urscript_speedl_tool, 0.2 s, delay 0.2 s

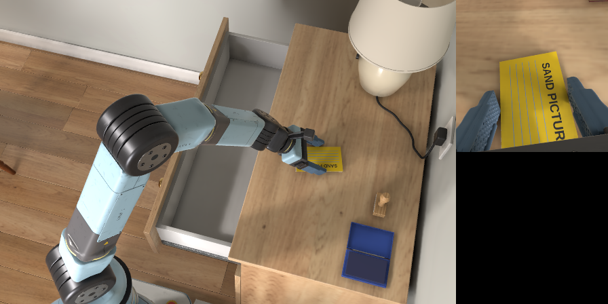R 222 1293 663, 76 65 -1, -2 0 -100, 77. Camera 2261, -2 88 47, 100 2 0

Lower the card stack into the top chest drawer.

speedl(in_tool([0.053, -0.010, -0.068, 0.19, 0.00, -0.11]), a=5)
rq_move(57)
